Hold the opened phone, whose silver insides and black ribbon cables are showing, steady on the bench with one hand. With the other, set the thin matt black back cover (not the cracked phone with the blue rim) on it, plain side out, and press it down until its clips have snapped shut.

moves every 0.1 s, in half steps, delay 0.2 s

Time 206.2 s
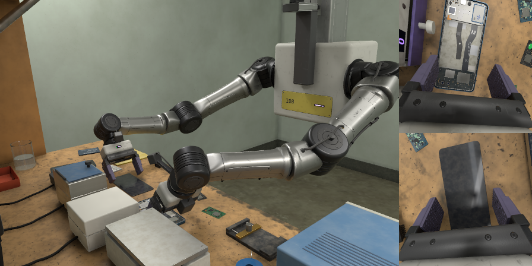C516 R439605496539579452422500437086e485575569 L478604439463581546579500562086e573567442

L508510507498498499500
L518504513498496499500
L525502517500494500500
L525502517
L516496512501498498500
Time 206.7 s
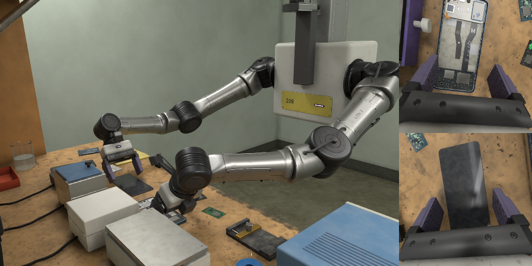C516 R439605496539579452422500437086e485575569 L479605440463581545578500563086e575570441

L504488501
L500488479
L502494462500502500500
L504498469
L503500487500502500500
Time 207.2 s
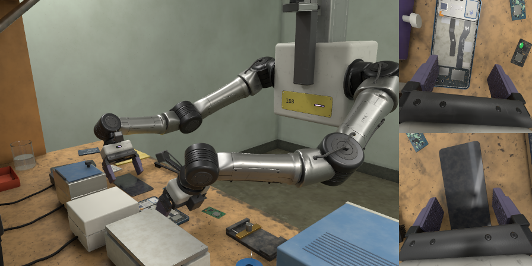C516 R439605496539579452422500437086e485575569 L483604442462581545576500565086e580572437

hold
hold
R488500514 L494500498500498500500
R478500526 L490500494
R471498533 L488500492500496500500
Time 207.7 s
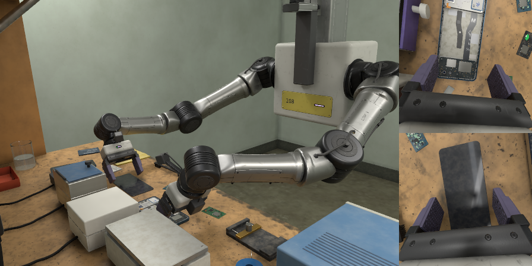C516 R439605496539579452422500437086e485575569 L483604437463581545577500564086e579570437

R474500533 L488500495
R484504521 L494506498
R496508507 L498512499
R501510498 L501514498
R501510498 L501512498
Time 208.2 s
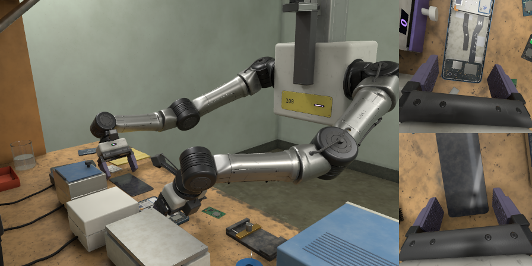C516 R434605503539579452422500437086e483572571 L481604436462581545576500565086e577569439

hold
hold
hold
R500502500500500500481 L500500500500500500486
hold
